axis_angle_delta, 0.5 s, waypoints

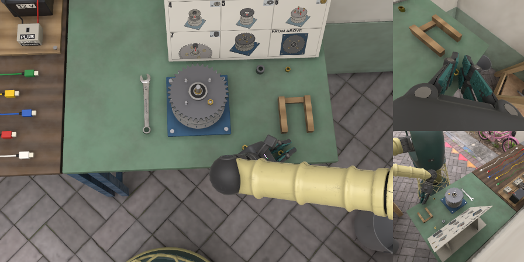R 606 -159 32, 57 -51 -65, -67 -74 0, 12. Camera 310 -22 1115, 25 8 -97, 31 -95 0

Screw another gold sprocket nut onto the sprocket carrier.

position: 0.3 1.5 8.1; rotation: -0.21 -0.10 0.97 1.7; gripper: 0.0
